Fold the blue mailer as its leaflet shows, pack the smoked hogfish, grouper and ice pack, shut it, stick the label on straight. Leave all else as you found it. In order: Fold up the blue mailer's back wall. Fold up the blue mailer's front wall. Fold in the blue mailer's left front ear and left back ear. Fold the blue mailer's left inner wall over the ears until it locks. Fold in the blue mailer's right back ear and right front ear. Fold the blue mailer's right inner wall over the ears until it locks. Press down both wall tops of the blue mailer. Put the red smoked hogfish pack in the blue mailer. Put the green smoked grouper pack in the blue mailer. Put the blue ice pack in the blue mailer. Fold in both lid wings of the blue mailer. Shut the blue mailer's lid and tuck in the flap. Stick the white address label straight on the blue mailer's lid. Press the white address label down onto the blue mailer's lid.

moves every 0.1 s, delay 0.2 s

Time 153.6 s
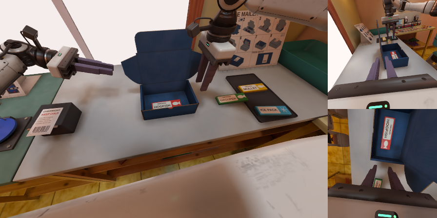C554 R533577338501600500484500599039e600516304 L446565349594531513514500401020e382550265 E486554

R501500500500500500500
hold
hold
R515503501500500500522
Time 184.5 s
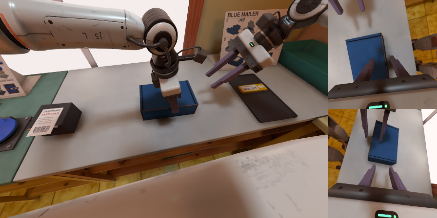C554 R544573341449586505485485598050e621506276 L507584321519597513514511402062e424509287 E486554

hold
hold
hold
L488492498503500499473
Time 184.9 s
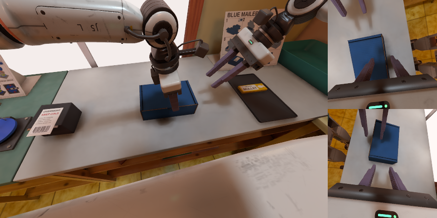C554 R544573341449586504485486598050e621506276 L507583321519597513514511402062e424509287 E486554

L473484495506501497500
L458482492508503496500
L448486489509504496500
L443491487510503495500
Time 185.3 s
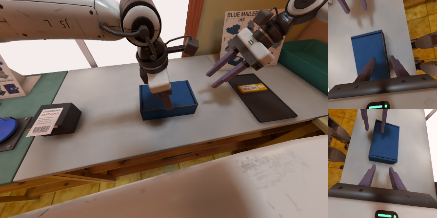C554 R544573341449586504485486598050e621507276 L496578319523595521512518402047e409507282 E486554

L442495486510503495500
L441497486510504496500e438515443
L441497486510504496500e444519434
L441497485510503496500
